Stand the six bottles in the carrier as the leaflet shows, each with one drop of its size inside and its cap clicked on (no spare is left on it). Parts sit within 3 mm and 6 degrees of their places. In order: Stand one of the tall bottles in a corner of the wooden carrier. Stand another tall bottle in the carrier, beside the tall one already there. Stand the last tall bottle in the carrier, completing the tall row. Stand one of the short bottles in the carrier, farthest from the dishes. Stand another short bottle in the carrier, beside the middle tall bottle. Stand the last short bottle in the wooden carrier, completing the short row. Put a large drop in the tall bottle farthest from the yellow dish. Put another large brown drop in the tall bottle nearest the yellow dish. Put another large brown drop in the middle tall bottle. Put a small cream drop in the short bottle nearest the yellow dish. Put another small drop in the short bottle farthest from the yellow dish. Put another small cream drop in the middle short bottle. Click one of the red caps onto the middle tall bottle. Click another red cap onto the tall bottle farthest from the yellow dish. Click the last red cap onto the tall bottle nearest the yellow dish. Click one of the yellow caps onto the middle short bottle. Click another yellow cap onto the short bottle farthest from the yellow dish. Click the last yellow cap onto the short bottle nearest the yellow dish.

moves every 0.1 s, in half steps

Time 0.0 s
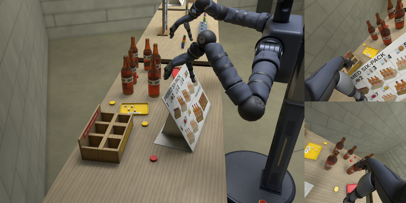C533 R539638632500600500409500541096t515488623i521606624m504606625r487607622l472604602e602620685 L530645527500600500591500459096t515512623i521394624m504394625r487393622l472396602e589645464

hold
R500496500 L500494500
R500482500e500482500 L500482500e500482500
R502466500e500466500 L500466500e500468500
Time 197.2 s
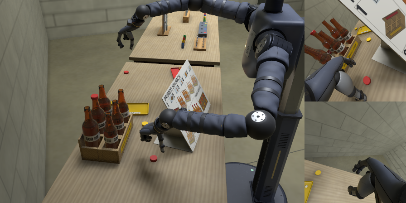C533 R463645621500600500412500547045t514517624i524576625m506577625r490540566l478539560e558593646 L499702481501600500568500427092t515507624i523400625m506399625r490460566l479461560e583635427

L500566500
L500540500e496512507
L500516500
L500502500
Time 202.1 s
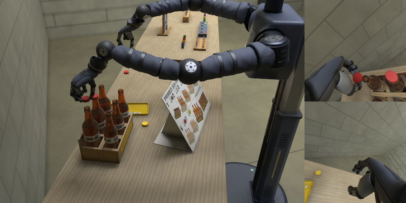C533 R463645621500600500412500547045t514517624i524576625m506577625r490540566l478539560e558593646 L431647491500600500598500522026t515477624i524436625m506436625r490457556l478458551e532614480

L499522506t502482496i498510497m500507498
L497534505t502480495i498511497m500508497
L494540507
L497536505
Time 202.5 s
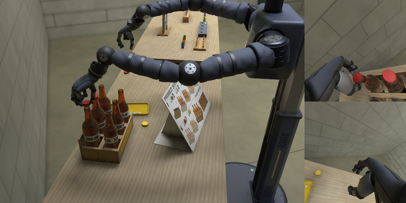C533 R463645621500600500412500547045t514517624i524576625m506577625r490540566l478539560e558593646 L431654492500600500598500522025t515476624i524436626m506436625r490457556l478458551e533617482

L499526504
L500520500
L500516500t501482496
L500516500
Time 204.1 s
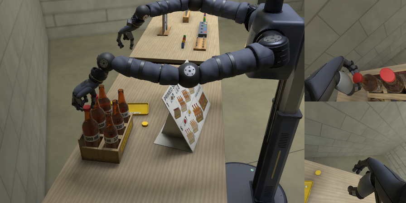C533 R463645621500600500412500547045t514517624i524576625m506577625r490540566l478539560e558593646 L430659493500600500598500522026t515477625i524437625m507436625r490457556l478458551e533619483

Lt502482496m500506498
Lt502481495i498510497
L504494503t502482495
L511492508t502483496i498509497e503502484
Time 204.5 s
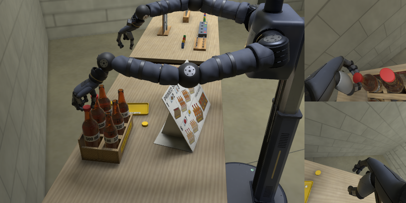C533 R463645621500600500412500547045t514517624i524576625m506577625r490540566l478539560e558593646 L430659493500600500598500522026t515477624i524436625m507436626r490457556l478458551e533620482

L516490511t502482496i498510497
L514492511
L509498508
L504506503t501484496m499507497
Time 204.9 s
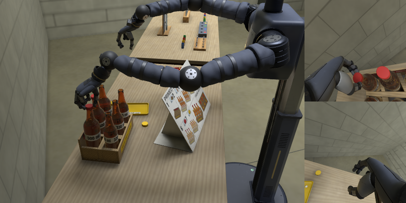C533 R462645621500600500412500547045t514517624i524576625m506577625r490540566l478539560e557593646 L432658495500600500598500522026t516476625i524436626m507436626r490457556l478458551e534621479

L500512500
L491512492t501485496m500506498
L484510487t501482496m500506498
Lt501479494i498512496m500507497
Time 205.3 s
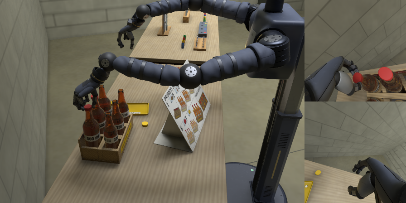C533 R463645621500600500412500547045t514517624i524576625m506577625r490540566l478539560e558593646 L431659493499600500598501522026t516477624i524436625m506436625r490457556l478458551e533619482

Lt501478494m500508497
L500508498i498513496
Lt502477494
hold
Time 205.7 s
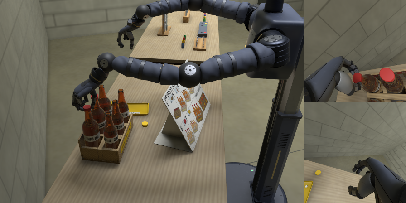C533 R463645621500600500412500547045t514517624i524576625m506577625r490540566l478539560e558593646 L430659493500600500598500522025t515476624i523436625m507436625r490457556l478458551e533619482

hold
hold
Lt502478494
hold
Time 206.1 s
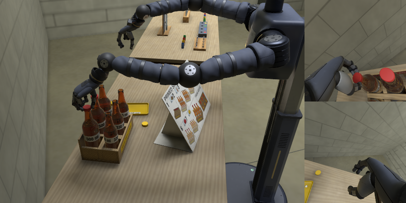C533 R463645621500600500412500547045t514517624i524576625m506577625r490540566l478539560e558593646 L430659493499600500598500522025t515476624i523436625m507436625r490457556l478458551e533619482

hold
hold
hold
hold
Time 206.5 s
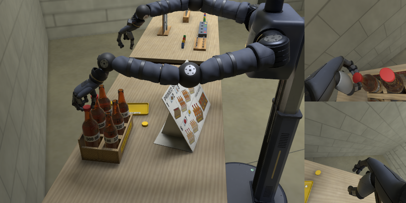C533 R463645621500600500412500547045t514517624i524576625m506577625r490540566l478539560e558593646 L430659493500600500598500522025t515476624i523436625m507436625r490457556l478458551e533619482

Lt501480495i499512497
L500506500t501490498i499506499m500504499
Lt500501500i499500500m500499500
Lt500502500i499498500m500498500
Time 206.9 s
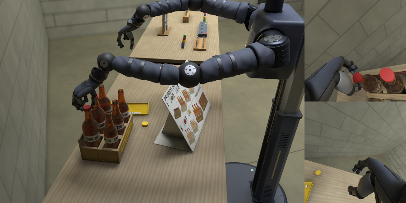C533 R463645621500600500412500547045t514517624i524576625m506577625r490540566l478539560e558593646 L430659493500600500598500522027t515478625i523435626m507436625r490457556l478458551e533619482

L500504500t500502500i500497500m500497500
L498492500t500503500i500496500m500497500
L500476500t500507500i500490500m500490500r500501502l500501502
L515458497r500501504l500501503
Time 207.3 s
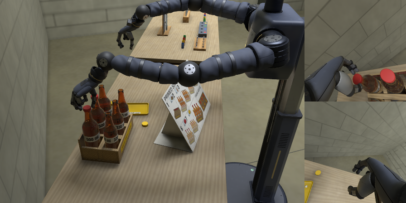C533 R463645621500600500412500547045t514517624i524576625m506577625r490540566l478539560e558593646 L430658493500600500598500522034t515481625i523431626m507432625r490457556l478458551e533618482

L532446492t500502500r501503505l501503504
L551452488t500498500i501498500r500501506l501501505
L562464488r500500504
L553478490r500499503l500500503
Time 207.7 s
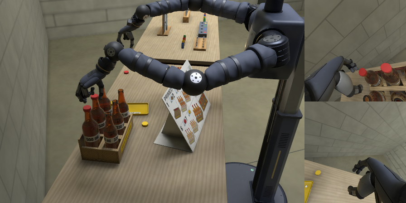C533 R463645621500600500412500547045t514517624i524576625m506577625r490540566l478539560e558593646 L440647491499600500598501522045t515483625i524424626m507423625r490460563l478461557e537622470

L538490495r500500502
L518498500l500500502
Lr500501501l501500501
hold
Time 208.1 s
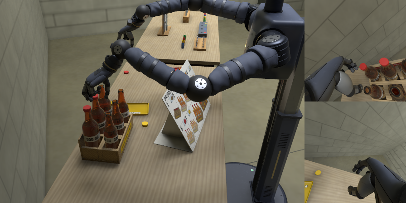C533 R463645621500600500412500547045t514517624i524576625m506577625r490540566l478539560e558593646 L445646490500600500598500522044t515483625i524424626m507423625r490460565l478461559e539623465

Lr500500501
L502500500
B500500502
B502500511
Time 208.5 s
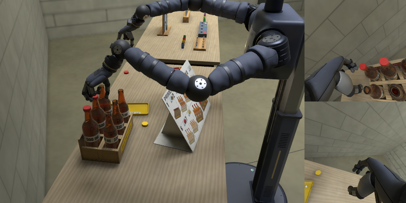C533 R463645621500600500412500547045t514517624i524576625m506577625r490540566l478539560e557593646 L445646490500600500598500522044t515483625i524424626m507423625r490460566l479461559e539623465

B506500526
R497500495 L499502496 B509500540
R496502491 L498504491 B511501552
R498502491 B512501561
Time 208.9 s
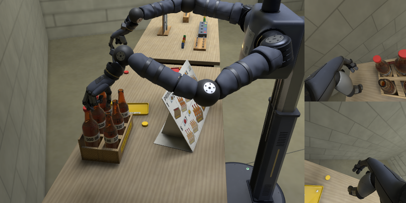C533 R452645601500600500407500536045t514517624i524576625m506577625r490540566l478539560e543593636 L450646469500600499594500533044t515483625i524424626m507423625r490460566l479461559e546623455

L501500494 B514501567
R502498498 B515501569
L502498500500498500500 B515501570
B514501566
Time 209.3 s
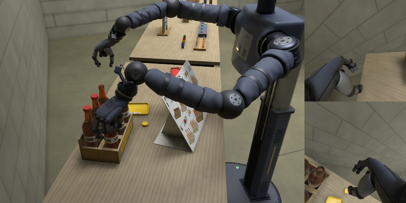C533 R439645560500600500401500516045t514517624i524576625m506577625r490540566l478539560e521593614 L465646430500600500585500553044t515483625i524424626m507423625r490460566l479461559e563623437

B512501559
B510501550
R503496505 B508501538
L501496506 B505500523
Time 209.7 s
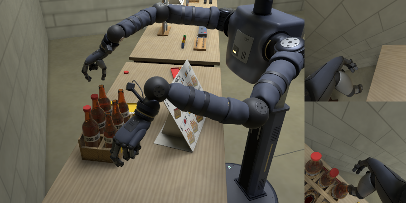C533 R436645528500600500400500500045t514517624i524576625m506577625r490540566l478539560e508593595 L482646404500600500575500566044t515483625i524424626m507423625r490460566l479461559e577623427

L498498508 B502500509
R498500510 L496498507
L499498506500502500500
hold
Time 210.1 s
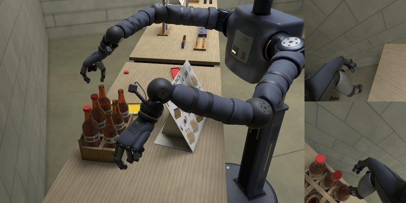C533 R435645526500600500400500498045t514517624i524576625m506577625r490540566l478539560e507593593 L483646403500600500574500567044t515483625i524424626m507423625r490460566l479461559e578623426

L500500498500500500500
hold
L500500500
hold
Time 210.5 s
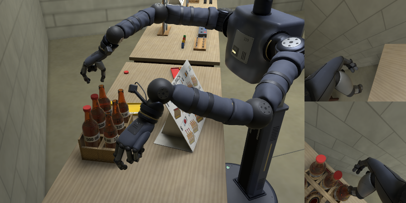C533 R435645526500600500400500498045t514517624i524576625m506577625r490540566l478539560e507593593 L483646403500600500575500566044t515483625i524424626m507423625r490460566l479461559e578623427

hold
hold
hold
hold
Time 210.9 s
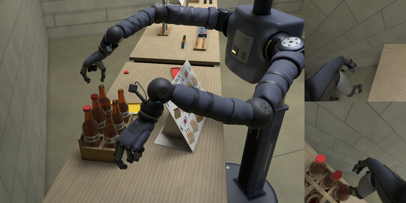C533 R435645526500600500400500498045t514517624i524576625m506577625r490540566l478539560e507593593 L483646403500600500575500566044t515483625i524424626m507423625r490460566l479461559e578623427

hold
hold
hold
hold
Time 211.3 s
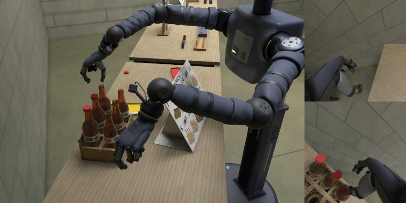C533 R435645526500600500400500498045t514517624i524576625m506577625r490540566l478539560e507593593 L483646403500600500575500566044t515483625i524424626m507423625r490460566l479461559e578623427

hold
hold
hold
hold
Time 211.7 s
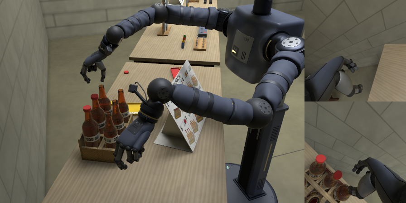C533 R435645526500600500400500498045t514517624i524576625m506577625r490540566l478539560e507593593 L483646403500600500575500566044t515483625i524424626m507423625r490460566l479461559e578623427

R501500515500502500500t501492500i500508500m500508500
R504500531500504500500t501484500i500517500m500516500
R507504558500508500500t500478500i500520500m500522500
R507510585500512500500i500514500
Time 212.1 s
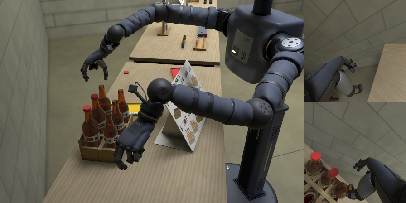C533 R436646533500600500400500502077t515501624i524592626m506593625r490540566l478539560e507593600 L483646403500600500575500566044t515483625i524424626m507423625r490460566l479461559e578623427

R509520606500514500500i500508500e510502590
R512532615500514500500e516502593
R511540617500516498500
R511546617500516498500
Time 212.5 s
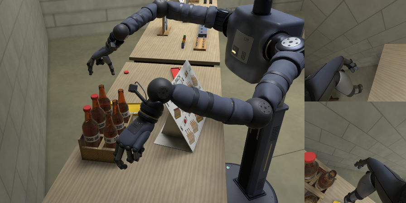C533 R438652558499600500401499513093t515493624i524600626m506600625r490540566l478539560e510594620 L483646403500600500575500566044t515483625i524424626m507423625r490460566l479461559e578623427

R512550615500516498500
R510548614500516500500
R509548616500516500500e535516570
R511548617500516500500e536514564
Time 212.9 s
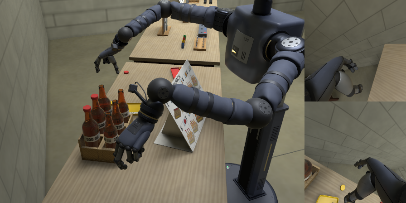C533 R440662580499600500403499524093t515493624i524600626m506600625r490540566l478539560e517599638 L483646403500600500575500566044t515483625i524424626m507423625r490460566l479461559e578623427

R512546615500516500500e539518561
R512548615500516500500e540514555
R510548614500516500500
R510546614500518500500
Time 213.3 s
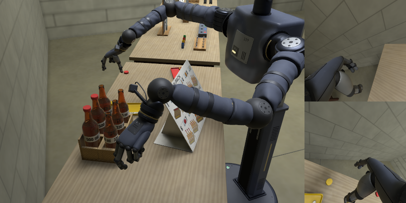C533 R443674609499600500407500537093t515493624i524600626m506600625r490540566l478539560e526603651 L483646403500600500575500566044t515483625i524424626m507423625r490460566l479461559e578623427

R511548617500518498500
R509548616500516500500
R510548614502516500500
R512548615502516500500
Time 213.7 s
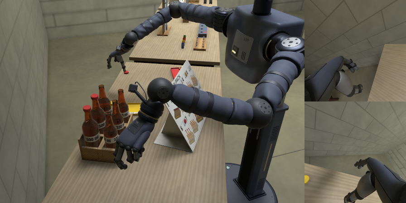C533 R445685635500600500413500549093t515493624i524600626m506600625r490540566l478539560e534607658 L483646403500600500575500566044t515483625i524424626m507423625r490460566l479461559e578623427

R512548615500516500500e523506519
R511548617500516500500e512506511
R510546614500516500500
R512548615500518500500
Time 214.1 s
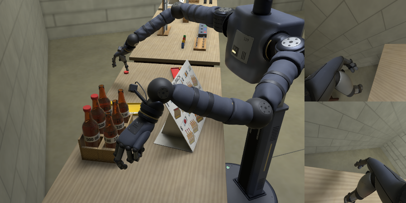C533 R448696661501600500419501559093t515493624i524600626m506600625r490540566l478539560e538609661 L483646403500600500575500566044t515483625i524424626m507423625r490460566l479461559e578623427

R512548615502518502500
R512546613502516502500
R512542600500514500500
R513536586500512500500
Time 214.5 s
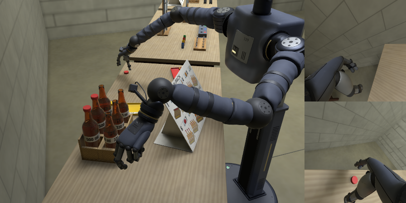C533 R451706686500600500427500569093t515493624i524600626m506600625r490540566l478539560e536615660 L483646403500600500575500566044t515483625i524424626m507423625r490460566l479461559e578623427

R510526561502508500500
R505514536502506500500
R501506515
hold
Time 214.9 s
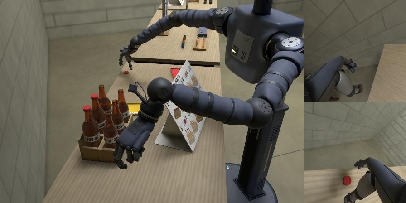C533 R452710695500600500431500572093t515493624i524600626m506600625r490540566l478539560e535619657 L483646403500600500575500566044t515483625i524424626m507423625r490460566l479461559e578623427

hold
hold
hold
hold
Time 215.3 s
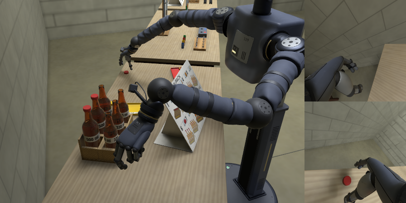C533 R452710695500600500431500572093t515493624i524600626m506600625r490540566l478539560e535619657 L483646403500600500575500566044t515483625i524424626m507423625r490460566l479461559e578623427

R502500498
hold
hold
hold
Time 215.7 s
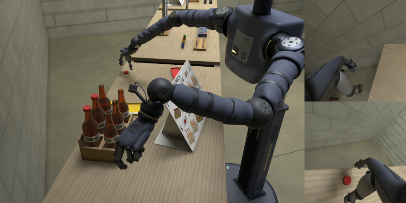C533 R453710695500600500431500572093t515493624i524600626m506600625r490540566l478539560e535619657 L483646403500600500575500566044t515483625i524424626m507423625r490460566l479461559e578623427

hold
hold
hold
R500514500t500510500i500492500m500491500
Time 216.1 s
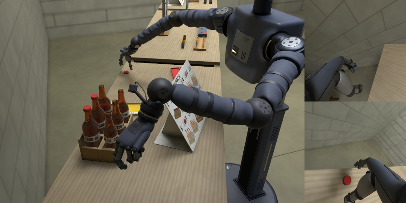C533 R453710695500600500431500572093t515493624i524600626m506600625r490540566l478539560e535619657 L483646403500600500575500566044t515483625i524424626m507423625r490460566l479461559e578623427

R498530500t500513500i500488500m500487500
R496542497t500512500i500490499m500488500
R498542498t500512500i500490500m500488500
R500530498t500513500i500488500m500488500
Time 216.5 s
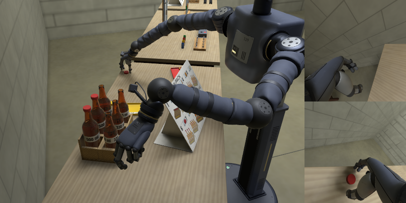C533 R452718694500600500431500572063t515508624i524586625m506585625r490540566l478539560e532626653 L483646403500600500575500566044t515483625i524424626m507423625r490460566l479461559e578623427

R500516500t500512500i500488500m500488500
R500506500t500510500i500488500m500488500
Rt500509500i500488500m500488500
Rt500509500i500493500m500495500
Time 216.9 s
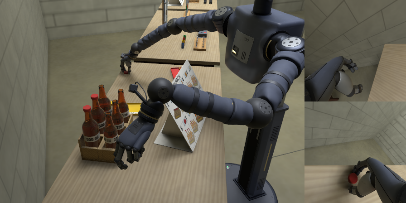C533 R452720694500600500431500572033t515522625i524570626m506569625r490540566l478539560e532628651 L483646403500600500575500566044t515483625i524424626m507423625r490460566l479461559e578623427

Rt500503500i500494500m500495500
Rt501503499i500497499m500498499
Rt502514496i499492497m500493497r500501498l501500498
Rt503525492i498488496m500490495r500500497
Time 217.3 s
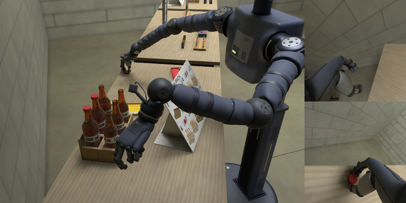C533 R452720694500600500431500572028t515523624i524566625m506566625r490540566l478539559e532628651 L483646403500600500575500566044t515483625i524424626m507423625r490460566l479461559e578623427

Rt503528491i498487496m500489496r500500497l501500497
Rt502519495i498490498m500493498r500500497
Rt501517495m500494498r500500497l500500498
R500498500r500500497l500500498
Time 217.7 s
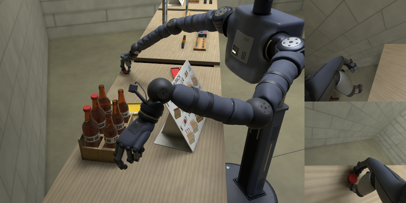C533 R452720694500600500431500572025t515526624i524566625m506565624r490540562l479539556e532628651 L483646403500600500575500566044t515483625i524424626m507423625r490460566l479461559e578623427

R500492500i499490497r500500497l500500498
R499480496e500472512
R500466482500498500500r500501497l500501498
R498454459500494500500
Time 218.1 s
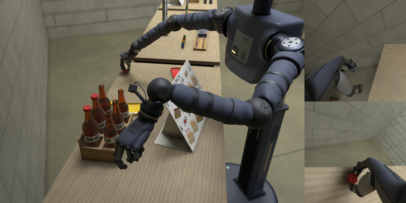C533 R452717693500600500431500572025t515526624i524566625m506565624r490540559l479540554e532622654 L483646403500600500575500566044t515483625i524424626m507423625r490460566l479461559e578624427

R498448430500492500500
R496446407500490500500t502520494i498489497m499492497r499501499l500501499
R495446395498488500500t503522493i498488496m499491497l500501499
R494450389498486500500t503525492i498486496m500490496r500501499l500501499
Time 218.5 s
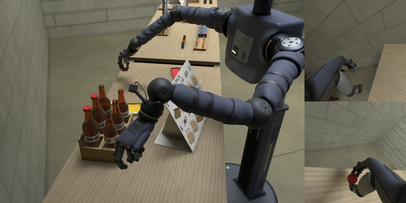C533 R451704674500600500425499566025t515526624i524566625m506565624r490541557l478541552e537612661 L483646403500600500575500566044t515483625i524424626m507423625r490460566l479461559e578623427

R492452386500486500500r500502499
R493450384500486500500m500490496e491480496
R494450387498486498500
R494450387498486498500
